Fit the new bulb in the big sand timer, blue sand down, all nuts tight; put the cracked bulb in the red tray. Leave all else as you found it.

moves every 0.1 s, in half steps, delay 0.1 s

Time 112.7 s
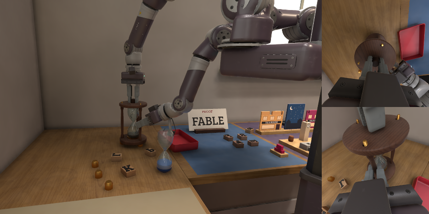C512 R478568467424549541548500588012e553476444 L471542475500600500599500488021e504432441

L505436486500492500500
L511442458500476500500
L519460429500460500500
L525480401498444499500
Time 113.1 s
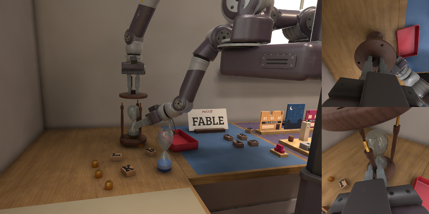C512 R478568467424549541547500588012e553476444 L473531469499600501600501500021e507420434

L528494383498434499500
L531500376498430499500
L534498373498428499500
L534498373498428499500
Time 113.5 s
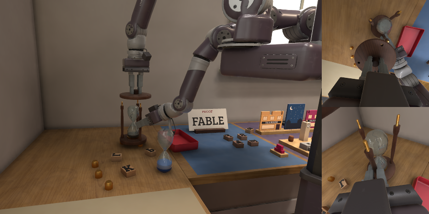C512 R478568467423549541547500588012e553476444 L478529444499600501588500547021e508411421

L534500373498428499500
L533500374498428499500
L534500373498428499500
L533508374498428499500
